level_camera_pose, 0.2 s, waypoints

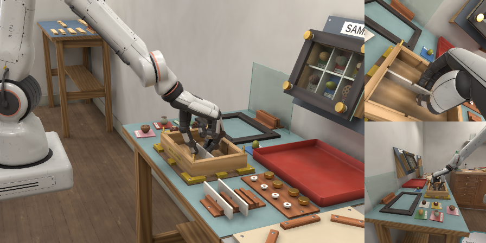R 61 516 1233, 7 100 -1, 95 -7 30, 17, tips 21 47 177, 33 85 178, 8 86 178, -15 58 88, -31 56 82. Base. Camera 555, 0 33 94, 100 -1 0
R515629558507600499595493530017t500500500i500500500m500500500r500500500l500500500 B500500500

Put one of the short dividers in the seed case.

R515627558508600498595493530017m500501499r500500503l501500501
